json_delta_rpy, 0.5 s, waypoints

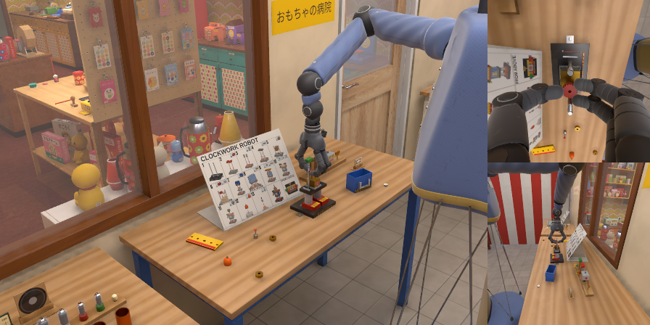R 586 -230 159, 1 0 -100, -93 36 -1, 14, tips 0 -20 158, 15 17 160, -15 17 160. Base. Camera 20 1373 1000, 43 -80 -42, -89 -46 -5

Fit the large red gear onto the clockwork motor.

{"arm": {"position": {"x": -0.7, "y": -0.6, "z": -4.8}, "rotation": {"roll": 1.3, "pitch": 1.0, "yaw": 0.5}, "grip": 0.00, "thumb": {"thumb_x": 0.0, "thumb_y": 2.3, "thumb_z": -0.8}, "index": {"index_x": 0.0, "index_y": -2.0, "index_z": -0.9}, "middle": {"middle_x": 0.0, "middle_y": -4.0, "middle_z": -2.0}}, "base": {"forward": 0.0, "left": -0.1, "turn_left": 0.0}}
